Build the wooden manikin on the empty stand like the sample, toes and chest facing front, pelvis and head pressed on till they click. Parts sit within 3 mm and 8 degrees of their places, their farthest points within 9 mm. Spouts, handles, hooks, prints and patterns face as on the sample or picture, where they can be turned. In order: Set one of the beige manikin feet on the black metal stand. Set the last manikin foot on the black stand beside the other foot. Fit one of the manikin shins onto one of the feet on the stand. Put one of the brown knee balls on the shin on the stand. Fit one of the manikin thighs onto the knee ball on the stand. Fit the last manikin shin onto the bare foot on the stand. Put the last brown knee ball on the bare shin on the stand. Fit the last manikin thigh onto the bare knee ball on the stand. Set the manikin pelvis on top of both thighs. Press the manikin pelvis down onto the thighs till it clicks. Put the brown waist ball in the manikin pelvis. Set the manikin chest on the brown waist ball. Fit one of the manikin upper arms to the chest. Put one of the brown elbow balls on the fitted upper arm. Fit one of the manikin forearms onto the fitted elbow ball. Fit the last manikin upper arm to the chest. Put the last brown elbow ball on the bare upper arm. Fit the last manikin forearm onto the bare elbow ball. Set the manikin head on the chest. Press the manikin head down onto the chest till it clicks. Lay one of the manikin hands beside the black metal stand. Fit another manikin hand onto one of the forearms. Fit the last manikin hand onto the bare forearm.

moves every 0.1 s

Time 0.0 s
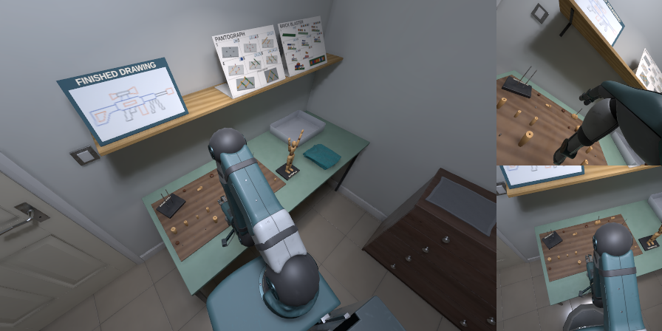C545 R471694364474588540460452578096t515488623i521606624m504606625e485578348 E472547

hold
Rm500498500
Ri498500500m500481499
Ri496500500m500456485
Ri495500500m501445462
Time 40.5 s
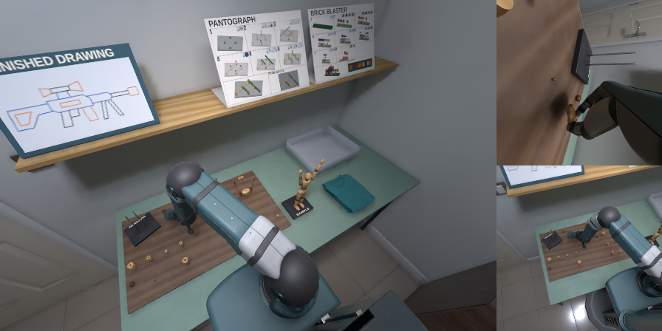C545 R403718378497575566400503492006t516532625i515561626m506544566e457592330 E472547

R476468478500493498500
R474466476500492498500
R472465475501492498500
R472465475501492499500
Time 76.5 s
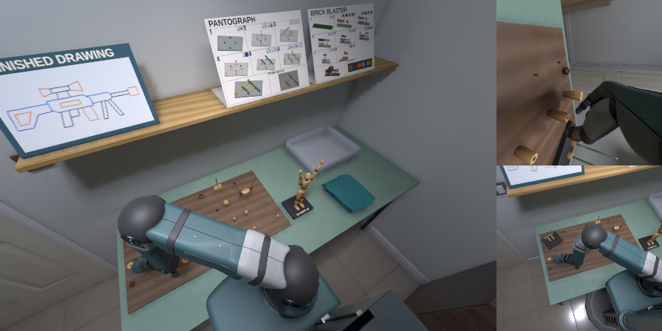C545 R387715321466571562413500452017t515524624i515570626m506544574e444588301 E472547

R501518500
R501516500
R500509499
hold
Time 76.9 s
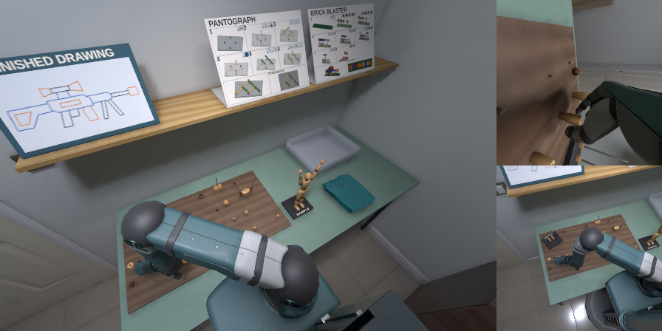C545 R387721321466571562413500452017t515524624i515570626m506544574e443594301 E472547

hold
hold
Rt500505500i500493500
hold
Ri501493499
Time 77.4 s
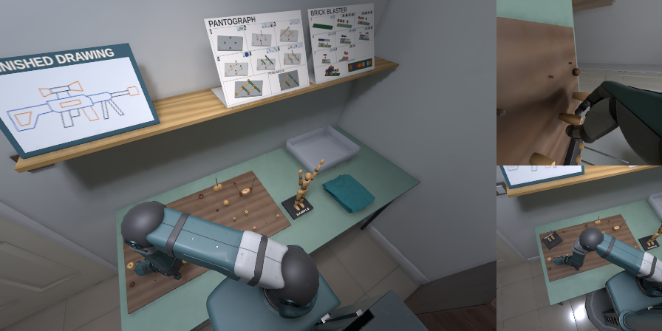C545 R387721320466571562413500452012t515527624i515565626m506544574e443594301 E472547

Rt500504500i501493499
Rt500504500i501494500
Rt500500499i499500500
Rt500504499i500497499m500500499
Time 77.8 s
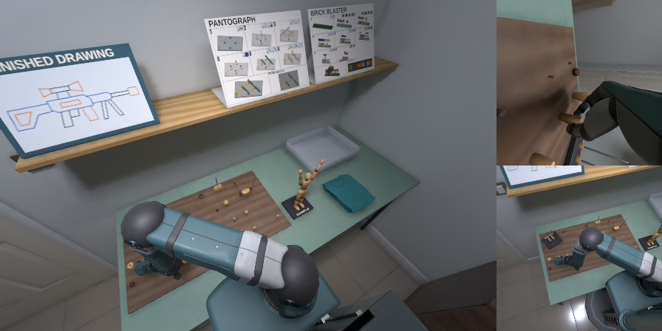C545 R387721320466571562413500452008t515529624i516561626m506544574e443594301 E472547

Rt501508498i501493497m500500497
Rt501510498i502491497
Rm500500497
R500494501t500510497i501490497m500500497
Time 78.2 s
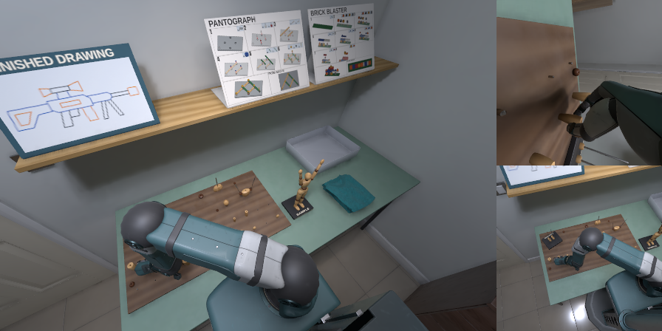C545 R387721320466571562413500452007t515530624i516560625m506544571e443594301 E472547

R500484501m500500497
R497476504m500500497
R492471511500502500500
R485467519500503500500t502510498m500500497
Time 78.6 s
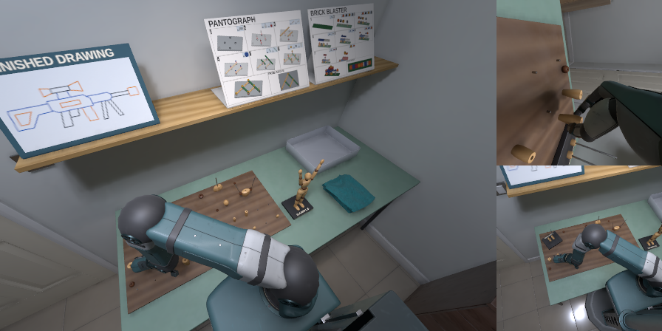C545 R385712323466571562412500452006t515530624i516560625m507544568e445586301 E472547

R479464526500504500500
R476463530500504500500m500500497
R475462532500504500500
R475462532500504500500m500500497
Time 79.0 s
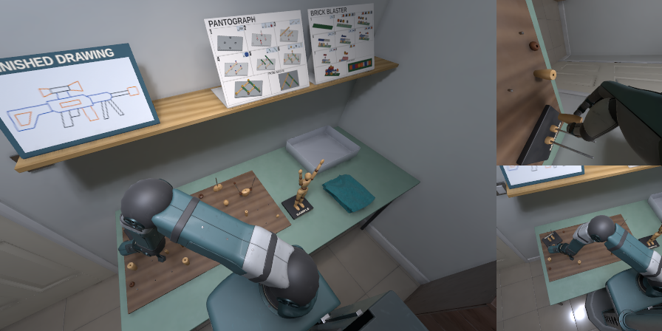C545 R376697334470571564409500458007t515530624i516560625m507544565e450576304 E472547

R474462532500504500500
R475464533500504500500
R475466532500504500500
R477473529500503500500
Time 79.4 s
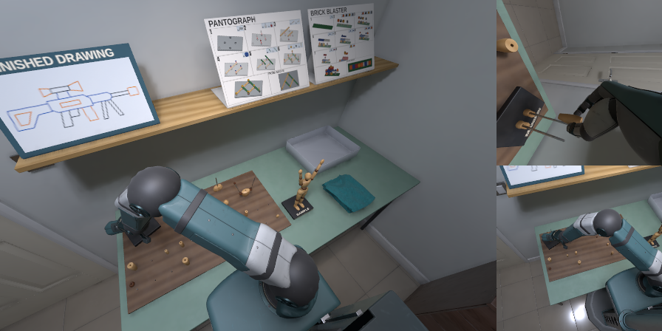C545 R365681348474571565407500463007t515530624i516560625m507544563e454571308 E472547

R481482524500502500500
R488490516500502500500
R494496508
hold
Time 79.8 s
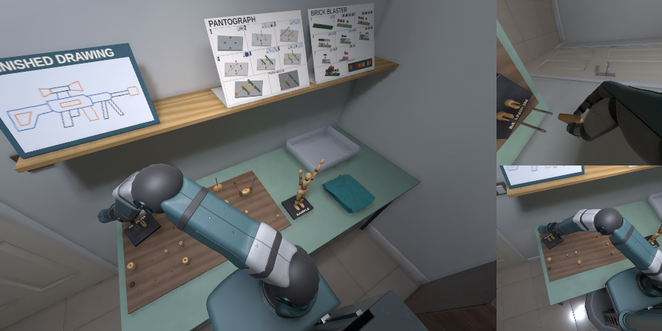C545 R359676355476571566406500465007t515530624i516560625m507544563e454573310 E472547

hold
hold
R500506499
R500511499
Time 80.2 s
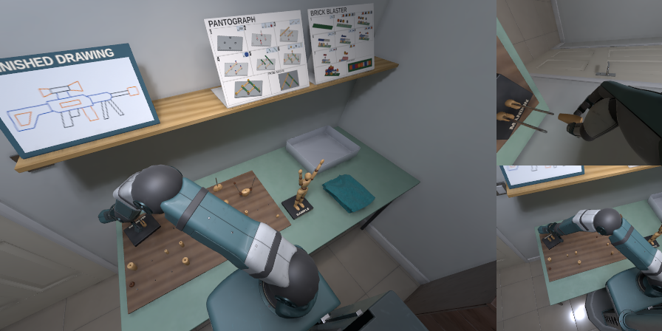C545 R359678355476571566406500465007t515530624i516560625m507544563e454573310 E472547

R499511499500500499500
R500507499
R501505499
R500504500
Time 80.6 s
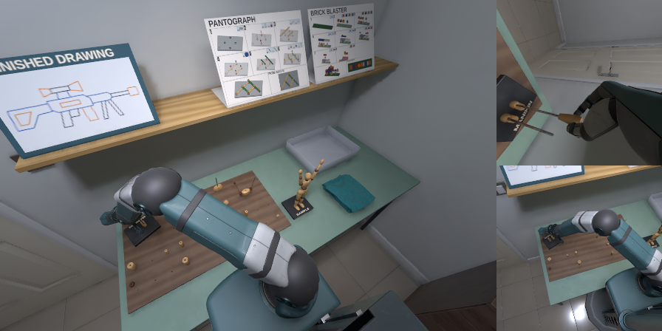C545 R359681355476572566406501465007t515530624i516560625m507544563e453576310 E472547

R500504500
R500503500
R500502500
hold
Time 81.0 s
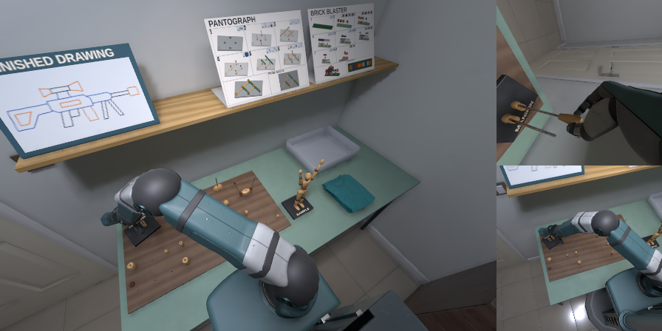C545 R359682355476572566406501465007t515530624i516560625m507544563e452577310 E472547

hold
hold
R500509500
R500520500
R500529500
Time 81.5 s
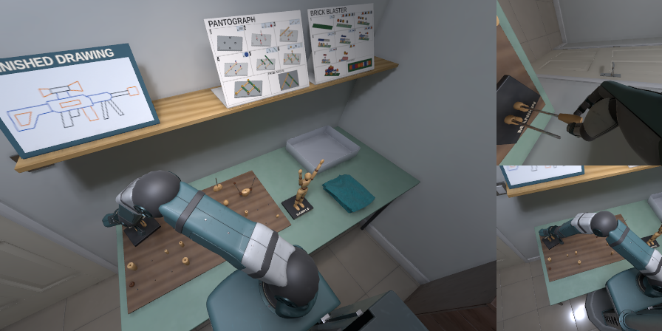C545 R359686355476572566406501465007t515530624i516560625m507544563e451580311 E472547

R500532500
R501534500
R501534500
R500534500
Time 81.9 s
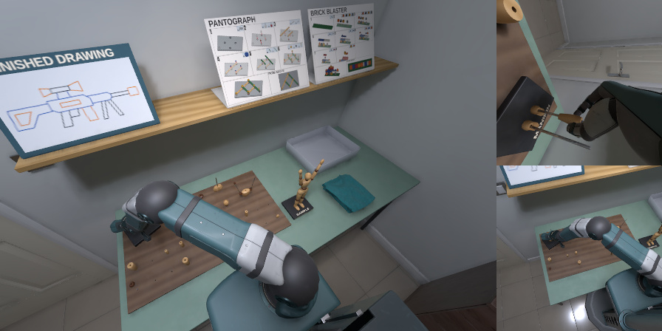C545 R359701355476572566406501465006t515530624i516560625m507544563e447591312 E472547

R500532499
R500527499
R500519499
R500510500
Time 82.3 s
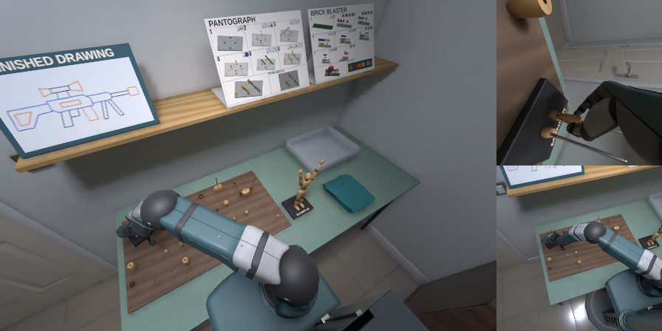C545 R359712355476572566406501465007t515530624i516560625m507544563e446601313 E472547

hold
hold
hold
Rt501505499i501495499
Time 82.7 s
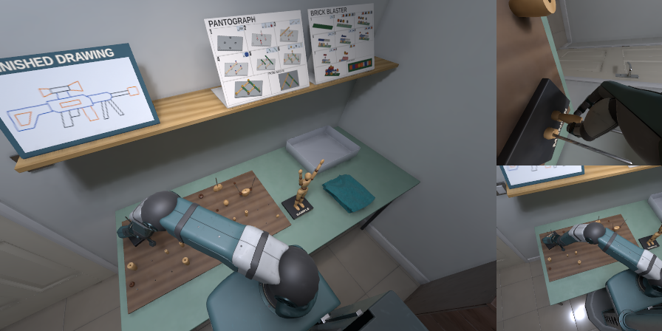C545 R359713355476572566406501465007t515530624i516560625m507544563e445601313 E472547

Rt501500500i500499500
Rt500498500i500502500
Rt500496500i500504500
Rt500493500i500509500m500500502
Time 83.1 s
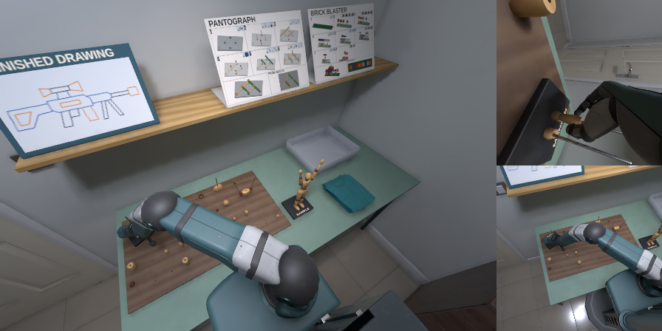C545 R359713355476572566406501465010t515528625i516562625m507544563e445601313 E472547

Rm500499507
Rt500497500m500500506
Rm500500506
Rm500500505
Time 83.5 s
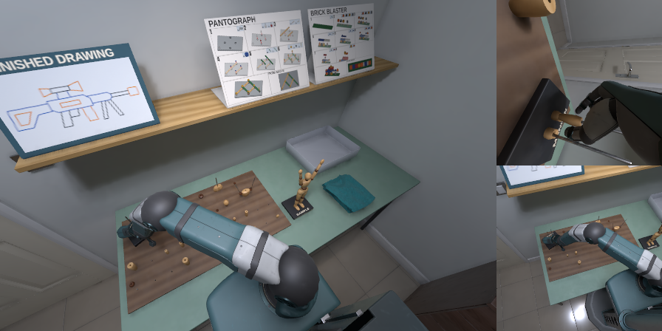C545 R359713355476572566406501465019t515523625i515570626m507544570e445601313 E472547

Rm500500505
Rm499500502
Rm499500501
hold
Rm500500501
R502497495500499500500
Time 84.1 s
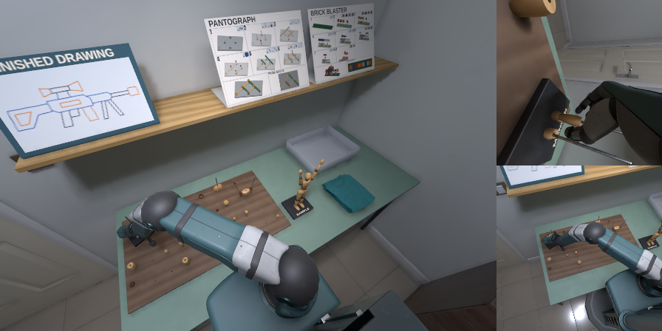C545 R359713355476572566406501465019t515523625i516570626m506543574e445601313 E472547

R506490488
R514484487497501501500
R524481492493505501500
R529482500490509501500
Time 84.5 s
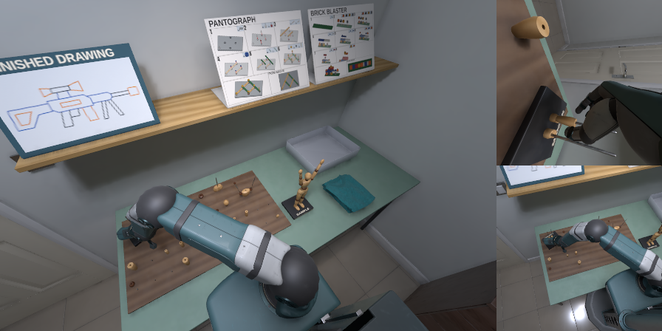C545 R365707351477574563405498467019t515523625i516570626m506543574e447592312 E472547

R528485507488512501500
R524489511486514501500
R520492513486514501500
R517494515487514502500
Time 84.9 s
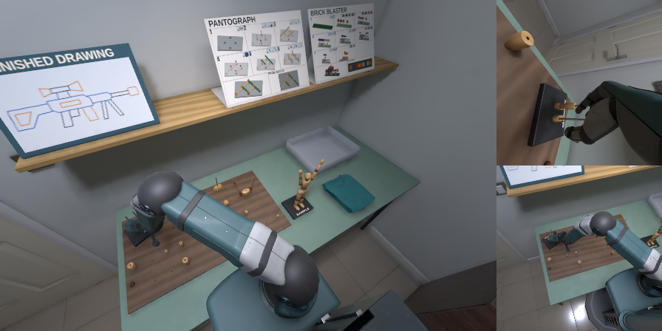C545 R375703354487585551401492487019t515523625i516570626m506543574e451583315 E472547

R514496516487515502500
R512498517487515502500
R510498517488515502500
R510498517488515502500
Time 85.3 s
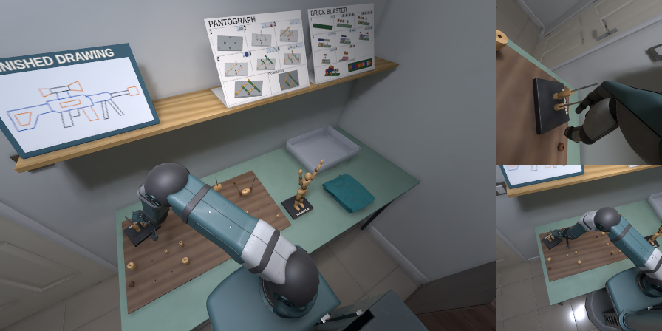C545 R381702360493593537401489511019t515523625i516570626m506543574e454580318 E472547

R510499517488515502500
R510499518488515503500
R510500518488516503500
R510501518489516503500
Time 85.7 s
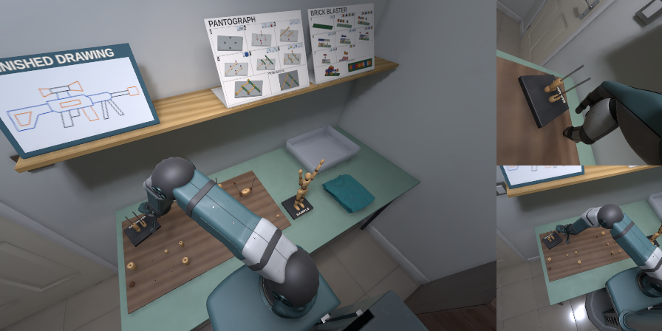C545 R385701366496598521407489535019t515523625i516570626m506543574e457580322 E472547

R509502518489515503500
R508504519489515503500
R507507519489516503500
R505511522489516503500
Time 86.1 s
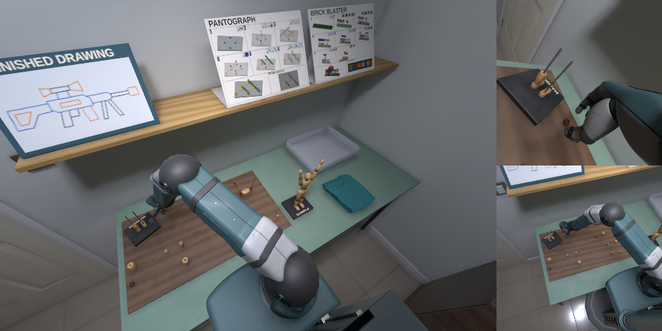C545 R388703372495600507416492554019t515523625i516570626m506543574e459582327 E472547

R502516524490516503500
R499524526490515503500
R495532527491515503500
R493534525493512502500
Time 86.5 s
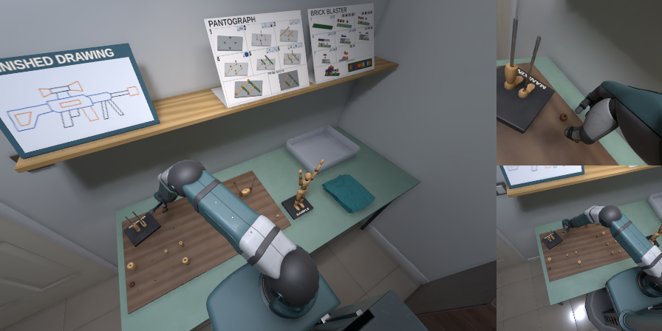C545 R387713383490599492434500575019t515523625i516570626m506543574e458595333 E472547

R492530520495508502500
R494520513497505501500
R498508506499502501500
hold
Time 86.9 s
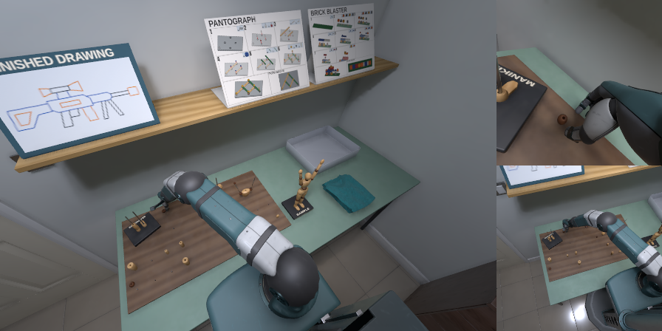C545 R384722389488598487440503580019t515523625i516570626m506543574e458607335 E472547

hold
hold
R496505496500499500500
R492510492500498500500
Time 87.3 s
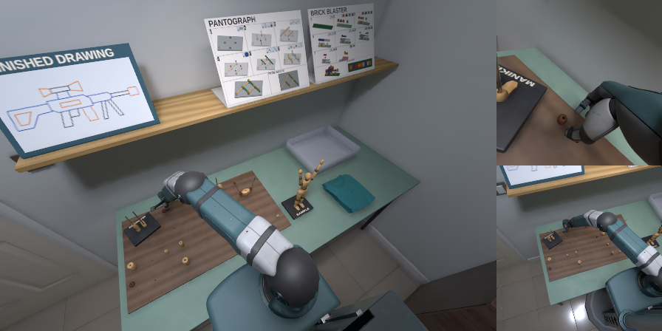C545 R384723388488598487440503580019t515523625i516570626m506543574e458607335 E472547

R491512491
R493511493500498500500
R497507496
R499503499
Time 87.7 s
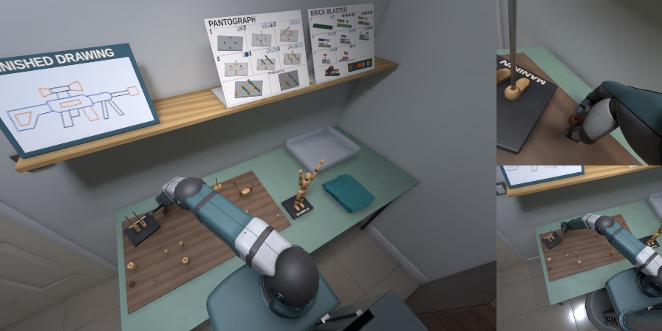C545 R381727386488599487438503578019t515523625i516570625m506543574e456612334 E472547

hold
hold
Rt500506500i500495500
hold
Ri500495500
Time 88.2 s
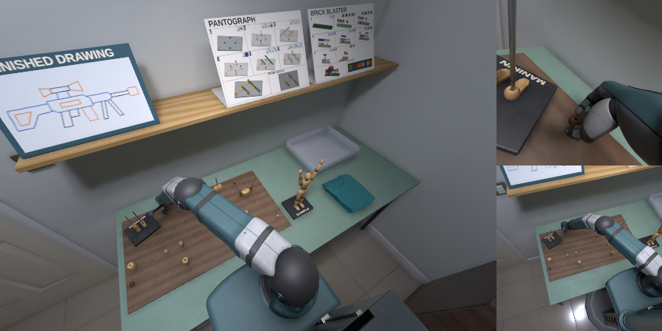C545 R381727386488598488438502578014t515527625i515569626m506543574e456612334 E472547

R501501499500500500500t500505500i500494500
Rt500504500i500493500
Rt500504500i500492500
Rt500505500i501491499
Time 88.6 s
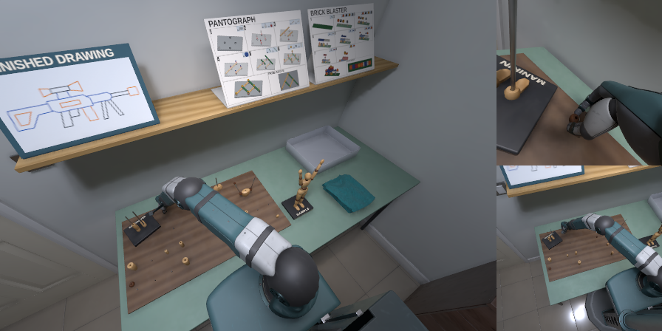C545 R381727386488598488438502578008t515531625i515565627m506543574e456612334 E472547

Rt500502499i501494498
Rt500506498i501491497m500500499
Rt501510496i502488496m500500497
R500499500t501512496
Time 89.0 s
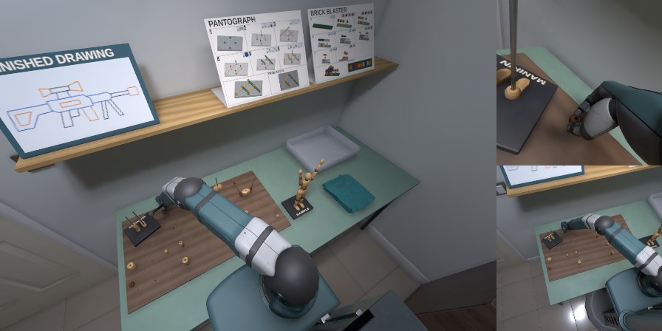C545 R381727386488598488438502578006t515531624i516562626m506544573e456612334 E472547

R500491499m500500497
R499480499t501510498i501490497m500500497
R496469496500499500500t500505499i500493498m500500497
R493461491500498500500i500494499m500500497
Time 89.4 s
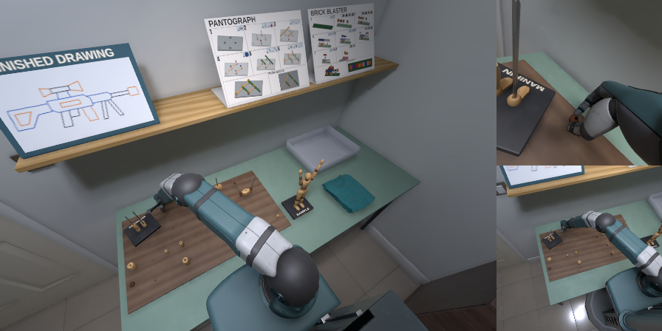C545 R380720385488598488437502578006t515531624i516562626m506544569e456605333 E472547

R491455488500498500500m500500497
R490451486500497500500
R488450485500497500500t501507498i501493498
R487451483500497500500
